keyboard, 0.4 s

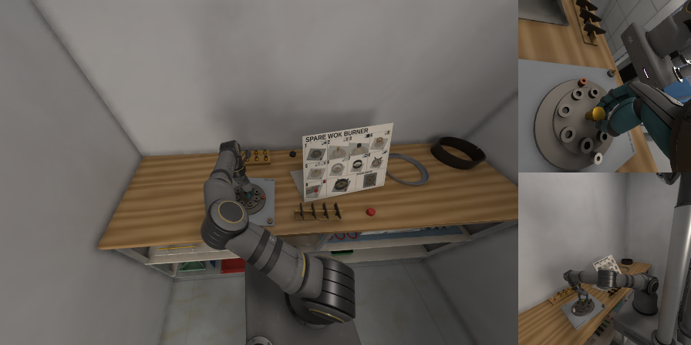R -55 629 421, -11 98 17, 56 20 -81, 12, tips 7 27 103, 21 54 105, 6 49 104. Base. Camera 694, 0 76 65, 100 0 0

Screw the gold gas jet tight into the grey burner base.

> x12 thumb -7 -12 6 index 1 6 2 middle 1 4 3
